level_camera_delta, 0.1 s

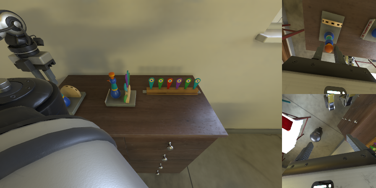R 308 94 -48, 0 100 0, -71 0 70, 110. L -379 277 361, 0 100 0, 100 0 -6, 34. Base. Head 45 44. Camera 446, 0 69 72, 100 0 0

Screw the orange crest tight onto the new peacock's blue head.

R500500500 L500500500500443500500 B500500500 E499500
